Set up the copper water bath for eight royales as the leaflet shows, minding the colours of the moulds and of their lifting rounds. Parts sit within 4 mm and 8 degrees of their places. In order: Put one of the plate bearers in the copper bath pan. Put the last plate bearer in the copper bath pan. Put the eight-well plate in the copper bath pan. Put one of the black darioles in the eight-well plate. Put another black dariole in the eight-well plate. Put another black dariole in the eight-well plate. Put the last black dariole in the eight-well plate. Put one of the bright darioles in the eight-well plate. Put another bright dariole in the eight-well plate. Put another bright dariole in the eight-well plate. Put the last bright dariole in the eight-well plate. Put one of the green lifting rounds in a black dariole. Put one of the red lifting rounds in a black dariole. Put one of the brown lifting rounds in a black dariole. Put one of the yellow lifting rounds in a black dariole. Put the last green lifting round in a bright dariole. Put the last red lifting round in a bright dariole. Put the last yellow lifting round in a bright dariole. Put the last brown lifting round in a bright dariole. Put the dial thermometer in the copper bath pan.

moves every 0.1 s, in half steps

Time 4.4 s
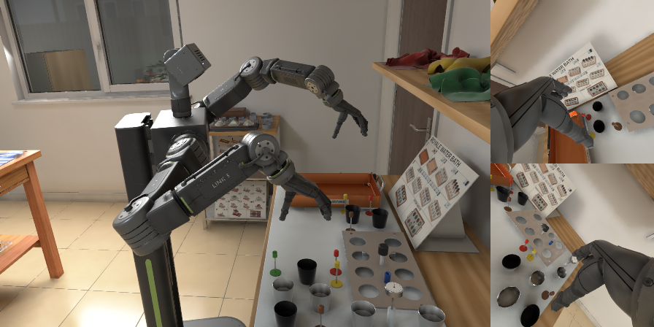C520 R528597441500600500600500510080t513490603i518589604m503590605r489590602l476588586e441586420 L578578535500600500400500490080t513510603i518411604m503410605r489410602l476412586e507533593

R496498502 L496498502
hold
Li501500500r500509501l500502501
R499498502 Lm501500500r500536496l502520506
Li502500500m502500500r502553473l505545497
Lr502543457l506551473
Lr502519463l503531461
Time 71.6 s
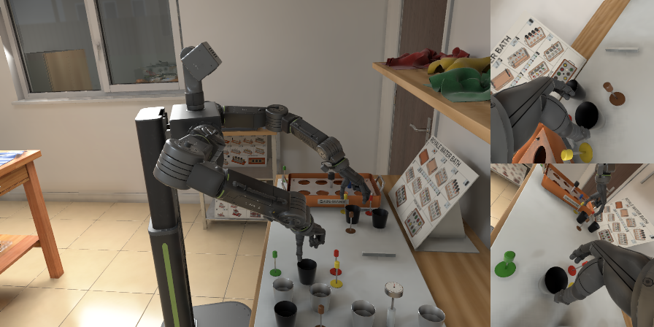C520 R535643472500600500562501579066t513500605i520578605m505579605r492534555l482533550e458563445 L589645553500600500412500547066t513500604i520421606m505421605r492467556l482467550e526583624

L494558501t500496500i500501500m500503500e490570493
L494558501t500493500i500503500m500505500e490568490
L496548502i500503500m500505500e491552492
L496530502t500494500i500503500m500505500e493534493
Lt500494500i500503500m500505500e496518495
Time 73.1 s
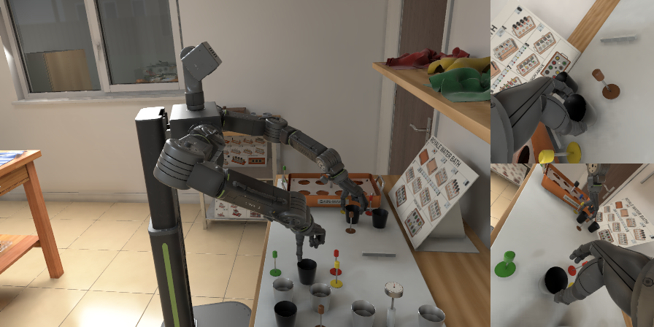C520 R535643472500600500562501579066t513500605i520578605m505579605r492534555l482533550e458563445 L588655553500600500412500547048t513490605i520429606m505429605r492467553l482467548e524595623

L497480501i500507499e500504500
L498466503500498500500r500500498l501500498e499502504
L498440503500494500500r500500498l500500498e502492508
L500414510500488500500
L507398529500482500500r500500498l500500498
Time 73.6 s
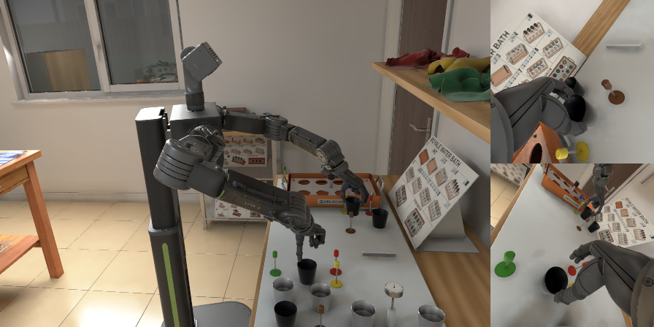C520 R535643472499600500562501579066t513500605i520578605m505579605r492534555l482533550e458563445 L589645553500600500410500543048t512490605i520430605m505430605r492467550l482467545e524594625

L515396556500478500500
L525418587500478500500
L533448612500476500500r500499499l500499499
L539476628500476500500
L542490635500476500500e487494569
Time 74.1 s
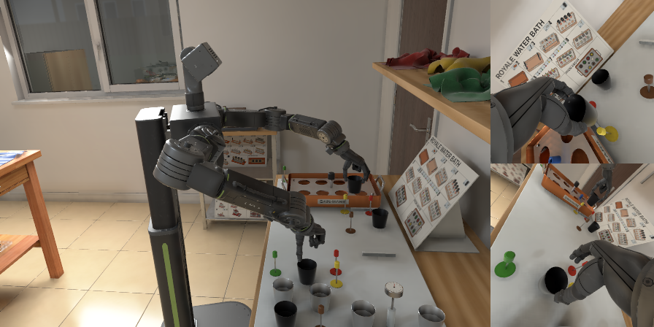C520 R535643472500600500562501579066t513500605i520578605m505579605r492534555l482533550e458563445 L595632572500600500404500528048t512490605i520430605m505430605r492466549l482466543e524587636

L542498637500476500500e489492563
L541500636500476500500r500499499l500499499
L542502635500476500500
L541502636500478500500
L542502637500478500500
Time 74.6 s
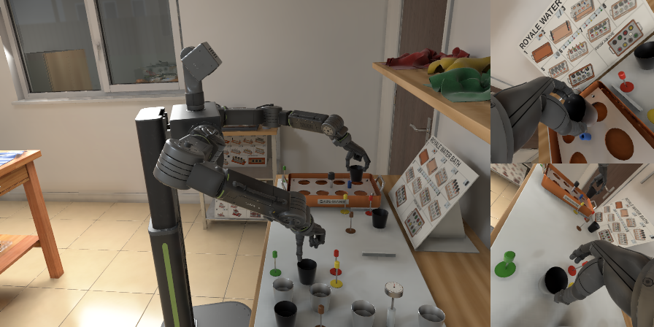C520 R535643472500600500562501579066t513500605i520578605m505579605r492534555l482533550e458563445 L604633599500600500401500512048t512490605i520430605m505430605r492465548l482465543e522587648

L542506635500476500500r499499499
L536522618501478498500
L529542597501480498500
L516550562501484498500
L506546533501488498500
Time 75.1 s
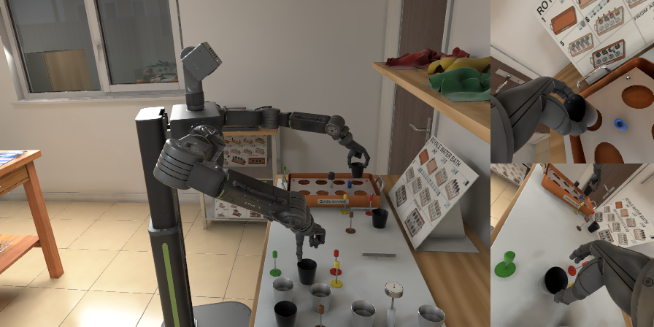C520 R535643472500600500562501579066t513500605i520578605m505579605r492534555l482533550e458563445 L611639619500600499400500499048t512490605i520430605m505430605r491465547l482465543e520590653

L500528514e502506494
L498514506
hold
L497500501
hold
hold
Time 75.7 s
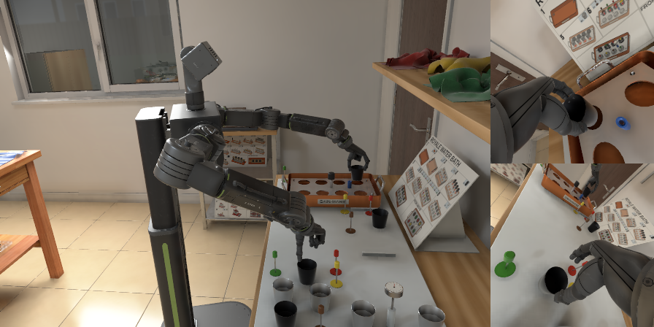C520 R535643472500600500562501579066t513500605i520578605m505579605r492534555l482533550e458563445 L611642620500600500400500496048t512490605i520430605m505430605r491465547l482465543e520590652

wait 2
R496508502 L497508501
R496522502 L499520502501500503500
R497544501 L499540502
R497560501501502498500t500502500i500498500m500497500 L499554502
R497558501t500505500i500496500m500495500 L499554502
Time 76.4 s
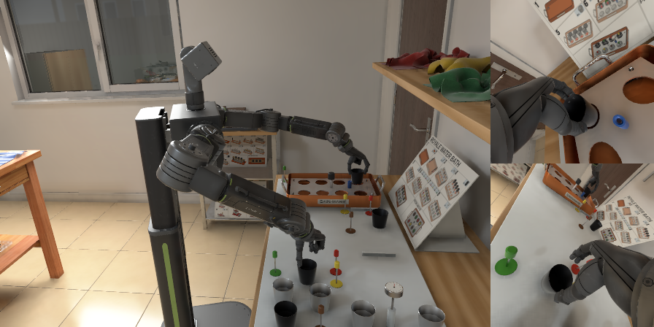C520 R535648472500600500562500579065t513500605i520578605m505578605r492534555l482533550e460565445 L611647620499600500400499497048t512490605i520430605m505430605r491465547l482465543e520593650

R496546502i500496500 L496546502t500491499i499504500m501505499
R496528502t500505500i500496500m500495500 L496530502t500497500i500501500m500502500
Rt500504500i500496500m500495500 L496520502t500501500i500499500m500499500
Rt500504500i500496500m500495500 Lt500501500i500499500
R497500501t500504500i500495500m500495500 L497504501t500501500i500498500m500498500
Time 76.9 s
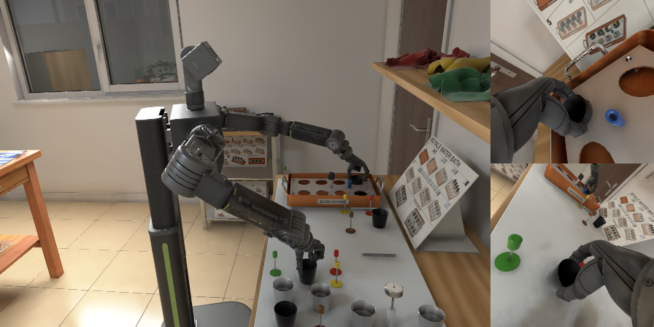C520 R535655472500600500562500578051t513507605i520571605m505570605r492534555l482533550e463567444 L611654620499600500400499497051t512492605i520429605m505428605r491465547l482465543e520596648

Rt500499500i500495500m500499500 Lt500502500i500497500m500497500
Ri500495500 L496498502t500506500i500494500m500494500r500500501l500500501
Rt500504500i500499500m500498500 L496486502t500506500r500502503
Rt500511500i500499500m500496499r500500499l500500499 L496470502m500497500r500501505l501502504
Rt501515499i499497500m500494499r500500497l501500498 L491440506r500501503l501503504
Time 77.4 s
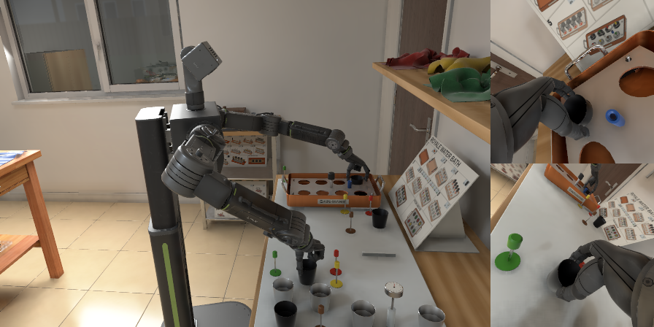C520 R534655472500600500562500578049t513507605i520568606m505569606r492534555l482533549e463567444 L611653620499600501400499496063t512498605i520423605m505422605r491466550l482465544e520596649

Ri499495500 L481420511r500500502l500501504
R499494502i499494500m500492499l501501498 L449422526r500500502l500500503e473462579
R499490502t500512499i500493499r500500498l500500498 L414438541t500498500i500503500m500503500r500500504l500500503e454468607
R499478502r500500498l500500498 L386462554t500492500i500509500m500508500e434478622
R497464505i500494499r500500498l500500498 L370480560t500489500i500513500m500512500e421488620
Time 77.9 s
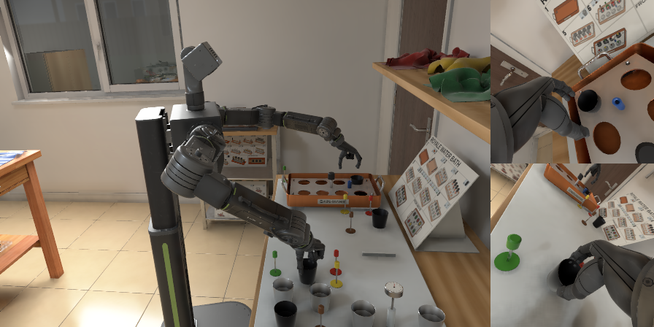C520 R535654472500600500562500578047t513508605i520568605m505569606r492534551l482533546e462567444 L601640625500600501400500496058t512496605i520426605m505426605r491466555l482467550e513589665

R499440519 L366492562t500489500i500512500m500512500e412490612
R501422537t500513499r500500498l500501498 L365496561t500490500i500505500m500511500
R508426573 L365498561t500495500i500505500m500505500
R510444606 L364498562t500497500i500504500m500503500
R515468631r499501498l500501499 L365498563t500500499i500501500
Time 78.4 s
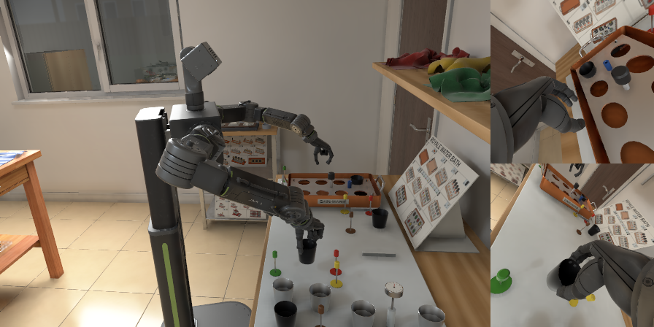C520 R536641481500600500562500578047t513508605i520568605m505569606r492534549l482534544e460562445 L575638637500600501400501496032t512484605i520439605m505439606r491466555l482467550e494588686

R516482644 L365498563t501494499i499502500m500504499r500500499l501500499
R518488648 L366498562t500498500i500501500m500501500r501500500l501500500
R517492649503500499500 L368498560t500498500i500502500m500501500
R517492649 L373496556499500502500i501500500m500499500r500500501
R516492648t501513499r500501499 L383498551i500499500
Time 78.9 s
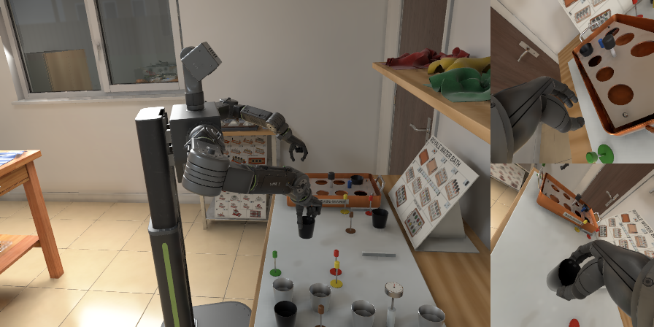C520 R540639511499600500562501579047t513508605i520568605m505569606r491535547l482535543e474571445 L549638649500600500400500496027t513481604i520441605m505441605r492466555l482467550e469585699

R518492648 L407498541i500499500
R520492646 L435500528
R520492646e622628566 L463500516
R520492646e625618587
R518492648e624604606 L491500503
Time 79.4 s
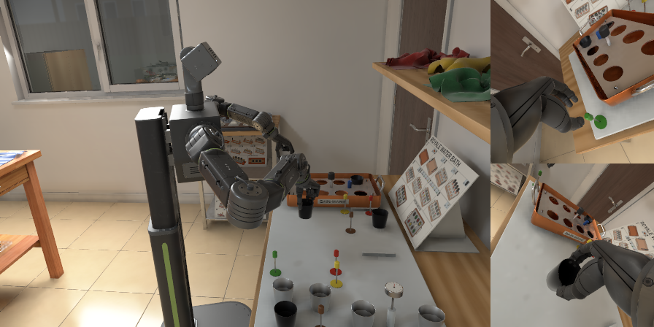C520 R544638540499600500562500578047t513508605i520568605m505568606r491536547l482535543e497596454 L536638655500600500400500496027t513480604i520440605m505441605r492466556l482467550e455582701

R517492649e620588620
R516492648e616556624
R513492649e613518625
R514494647e611482626
R517494647e602464627
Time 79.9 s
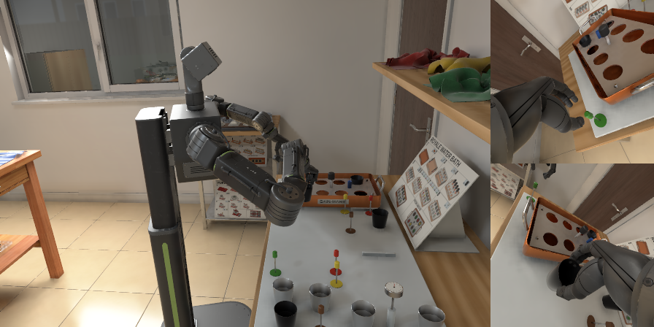C520 R548637570499600500562500578047t513508605i520568605m505568606r491536547l482535543e521607478 L536638655500600500400500496027t513480604i520440605m505441605r492466556l482467550e454582702

R517494647e590456631
R516494644e573460634
R516494644e556472642
R516494644e540484641
R518494645
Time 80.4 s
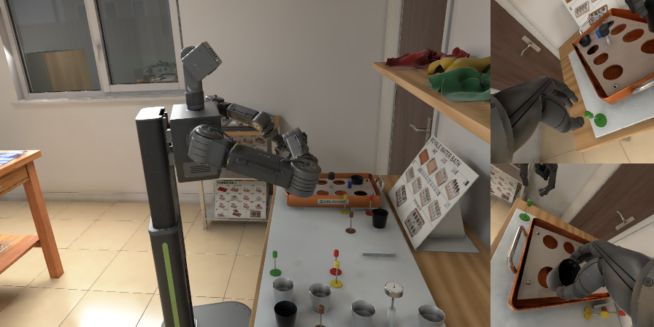C520 R551636600499600499562501578047t513508605i520568605m505568606r491536547l482535543e536600506 L536638655499600500400499496027t513480604i520440605m505441605r492466556l482467550e454582702

R516496644e517480642
R516504634e508474631
R514516615e499480615
R509528579
R507532543
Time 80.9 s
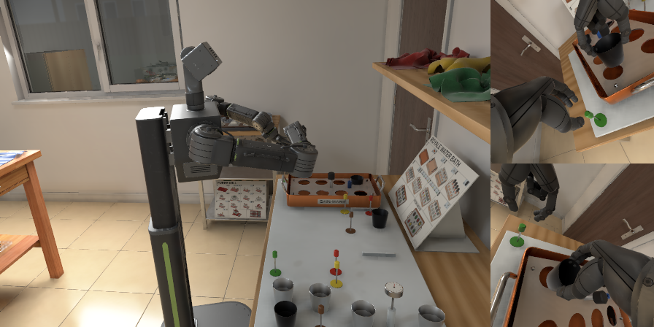C520 R555638626500600499562501578047t513508605i520568605m505568606r491536547l482535543e538596531 L536638655499600500400499496027t513480604i520440605m505441605r492466556l482467550e454582702

R502526516
R502516501
hold
hold
hold
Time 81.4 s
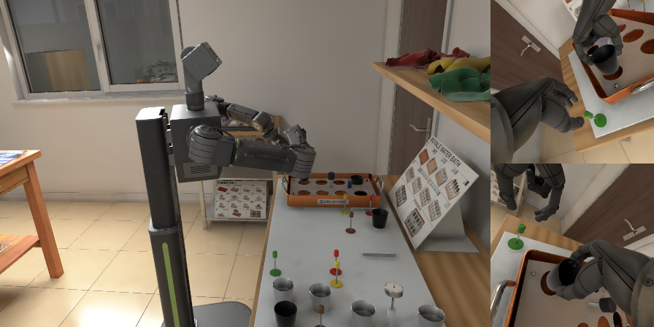C520 R555641628500600500562500578047t513508605i520568605m505568606r491536547l482535543e537598534 L536638655500600500400500496027t513480604i520440605m505441605r492466556l482467550e454582702

hold
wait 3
R499498494 L499498494
hold
R498498492 L500498493
R499498494 L499498494
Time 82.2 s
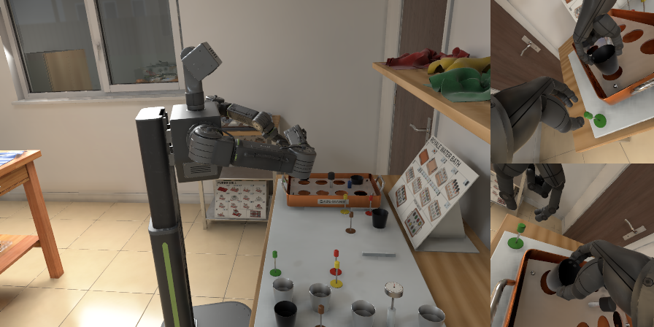C520 R555641627500600500562500578047t513508605i520568605m505568606r491536547l482535543e537598533 L536638655499600500400499496027t513480604i520440605m505441605r492466556l482467550e455582702

hold
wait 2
R496508499498500499500
R496520499498500496500
R496540499
R496556499
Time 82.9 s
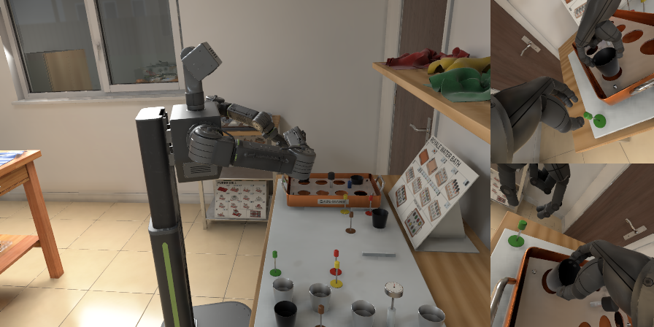C520 R555644628501600499562500578047t513508605i520568605m505568606r491536547l482535543e537599533 L536638654500600500400500496027t513480604i520440605m505441605r492466556l482467550e455582702

R496558499
R497550498t500510499i499496500m500495499
R497534498t500503500i500499500m500498500
R497520498t500499500i500501500m500501500
Rt500499500i500501500m500501500
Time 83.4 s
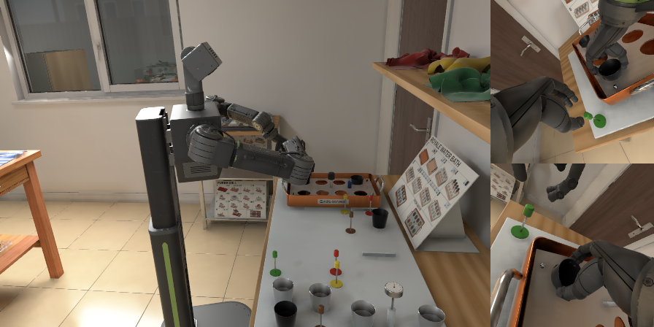C520 R555654628501600499562500578049t513507605i520569605m505569606r491536547l482535543e535605534 L536638654500600500400500496027t513480604i520440605m505441605r492466556l482467550e455582702

R498502499t500498500i500502500m500502500
Rt500498500i500503500m500502500
R499498497t500495500i500507500m500507500r500499501l500500501
R499486497t500495500i500507500m500507500r500498503l500499503
R499470494t500499500i500503500m500503500r500499505
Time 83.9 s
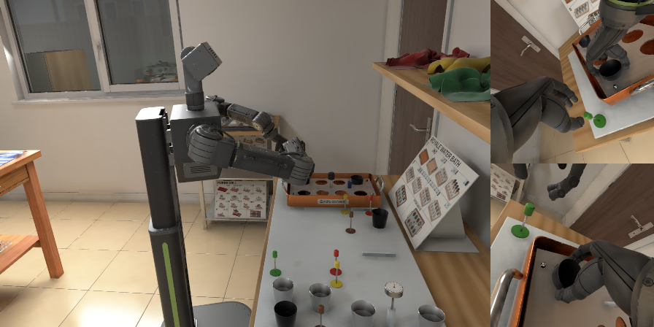C520 R555654628501600499562500578061t513502605i520575605m506576606r491534548l482535544e535605534 L536638655499600500400499496027t513480604i520440605m505441605r492466556l482467550e455582702

R495446482t500498500i500503500m500503500l501498504e513468485
R492432466r500500502l500500503
R485442429r500500502
R478464393l500500501
R473484368r500500502l500500501
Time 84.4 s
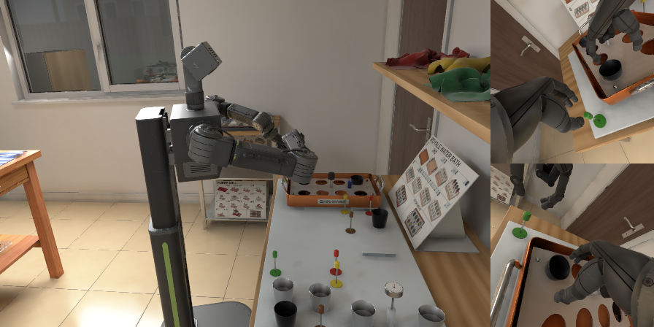C520 R553644619502600500562499578066t513500605i520578606m506579606r491534553l482534548e538600525 L536638655500600500400500496027t513480604i520440605m505441605r492466556l482467550e455582701

R471494357r500500502e493496365
R469498356e483492361
R469500356l501500501
R468500355r500500501
R469500353
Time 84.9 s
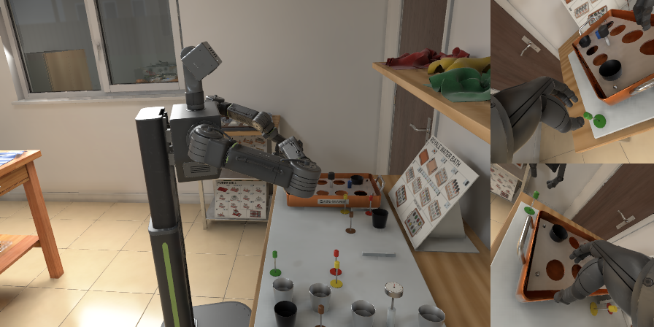C520 R548643591502600500562499578066t513500605i520578606m506579606r492534555l482534550e534599497 L536638654500600500400500496027t513480604i520440605m505441605r492466556l482467550e455582701

R469500353l500499500
R469500353
R469500353
R469500356e400458370
R469500356
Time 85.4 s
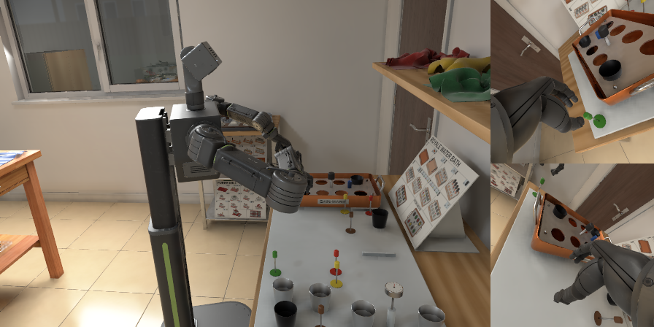C520 R542643562502600500562499578066t513500605i520578606m506579606r492534555l482533550e518595469 L536638654500600500400500496027t513480604i520440605m505441605r492466556l482467550e455582701

R469500356
R469498356
R469498356501500503500
R469500356
R468500355
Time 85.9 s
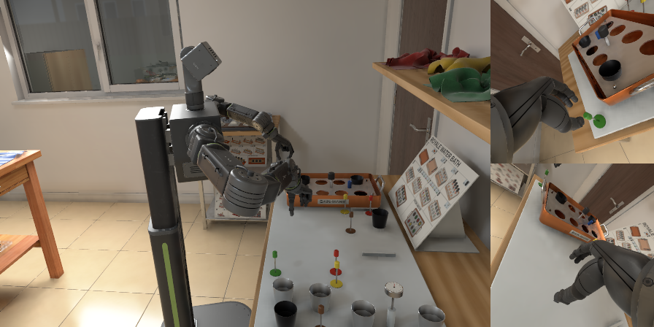C520 R536643534501600500562499579066t513500605i520578606m506579606r492534555l482533550e491584449 L536638654500600500400500496027t513480604i520440605m505441605r492466556l482467550e455582702

R469500356499500502500
R470498354e358448479
R472498356
R472498356
R471498357
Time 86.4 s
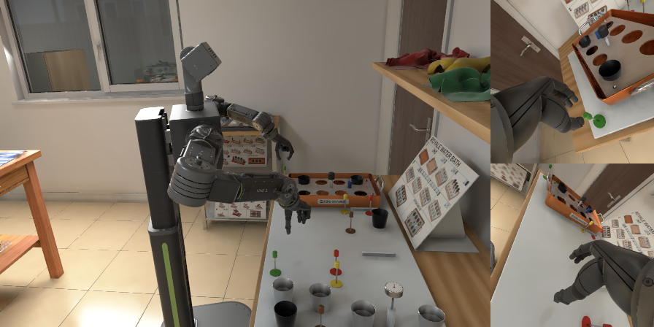C520 R530643505501600500562500579066t513500605i520578606m506579606r492534555l482533550e462573444 L536638654499600500400499496027t513480604i520440605m505441605r492466556l482467550e455582701

R469498356
R469498356e418490514
R469498356e428500514
R469498356e441512513
R468500358
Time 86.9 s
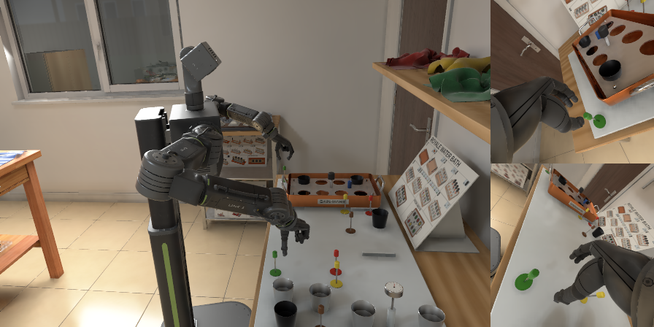C520 R525643477501600500562500578066t513500605i520578606m506579606r492534555l482533550e445570446 L536638654500600500400500496027t513480604i520440605m505441605r492466556l482467550e455582701

R470500359
R470500359499500502500
R470498359
R470498359
R471498364
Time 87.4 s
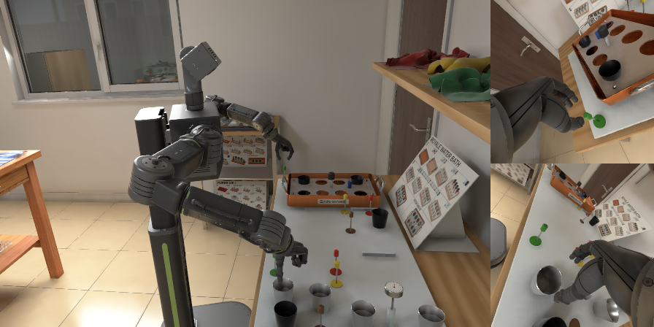C520 R519642448501600501562499579066t513500605i520578606m506579606r492534555l482533550e441573448 L536638654500600500400500496027t513480604i520440605m505441605r492466556l482467550e455582701

R475500377
R478500403
R485500432
R490500462
hold
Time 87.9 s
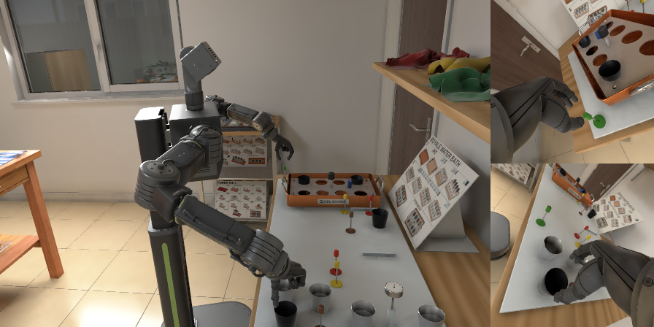C520 R515643429500600501562499578066t513500605i520578606m506579606r492534555l482533550e444576446 L536638654500600500400500496027t513480604i520440605m505441605r492466556l482467550e455582701

R498498496
hold
hold
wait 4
R498500503
hold
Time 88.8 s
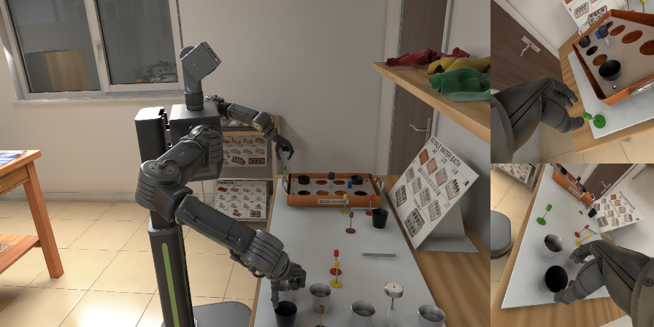C520 R515643429500600500562500579066t513500605i520578606m506579606r492534555l482533550e444576446 L536638654499600500400500496027t513480604i520440605m505441605r492466556l482467550e455582701

hold
R498498503
hold
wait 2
R499510502
R499522502
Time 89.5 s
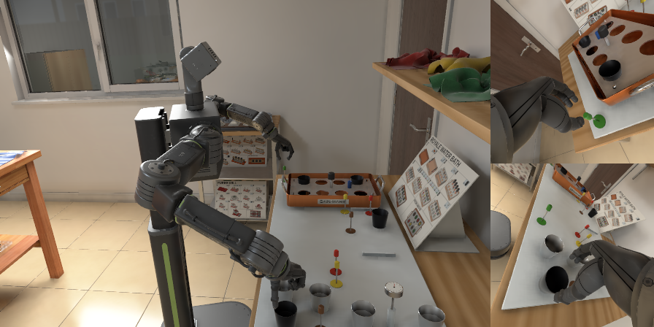C520 R515643429500600500562500579066t513500605i520578606m506579606r492534555l482533550e444576446 L536638654500600500400500496027t513480604i520440605m505441605r492466556l482467550e455582701

R499544502
R497558501502498501500t500502500i500498500m500498500
R498558499t500504500i500496500m500496500
R497548501t500504500i500496500
R497528501t499504500i500496500m500495500
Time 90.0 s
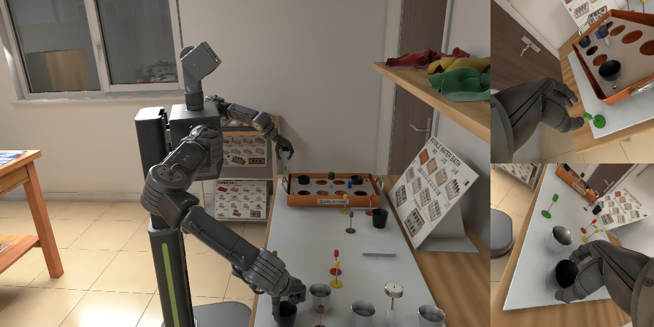C520 R515654429499600501561500579058t513503605i520574605m505575606r492534555l482533550e448578445 L536638654499600500400499496027t513480604i520440605m505441605r492466556l482467550e455582701

R499514502498500499500t499504500i500496500m500495500
Rt500504500i500496500m500495499
Rt500504500i500495500m500495499
Rt500504500i500495500m500495500
R497498501t500499500i500495500m499500500
Rt500504500i499499500m500499500
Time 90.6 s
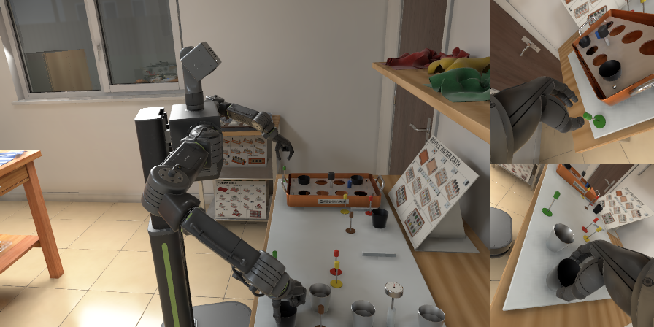C520 R515655429500600500561500579050t512506605i520568606m505569606r492534555l482533550e448579445 L536638654499600500400499496027t513480604i520440605m505441605r492466556l482467550e455582701

Rt501510500i499498500m500497499r500500498l500500499
Rt501515499i499496500m500494499l501500498
Rt501513499r500500497
R499496502i500493499m500493499l501501498
R499490502r500500498l501500498
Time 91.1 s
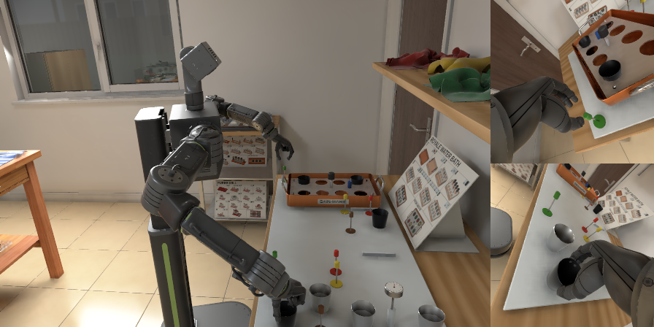C520 R515655429500600500561500579048t513508605i520569605m505569605r492534552l483533547e448579445 L536638654499600500400499496027t513480604i520440605m505441605r492466556l482467550e455582701

R499480502r500500498l500500498
R499464502
R500436507r500500498l500500498
R502410518
R510402546r500500498l500501498
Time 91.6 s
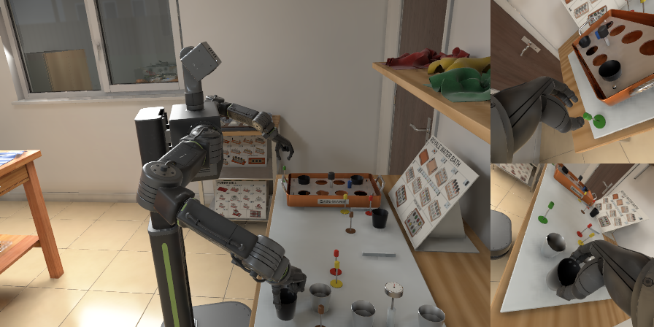C520 R516644431500600500561500579048t513508605i520568605m505568605r492534550l482533544e445576446 L536638654499600500400499496027t513480604i520440605m505441605r492466556l482467550e455582701

R519408578
R530432609
R536458628r500501499l500501499
R540478638
R539488642
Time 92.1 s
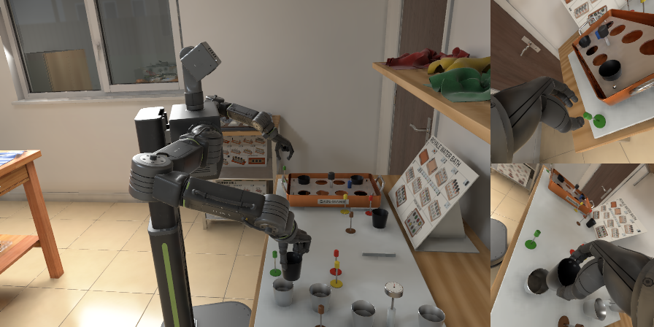C520 R522633453499600499561501579048t513508605i520568605m505568605r492534548l482535543e441571448 L536638654499600500400499496027t513480604i520440605m505441605r492466556l482467550e455582701

R540490645
R538490647t500513499r500501499
R538490647
R538492647
R540492645
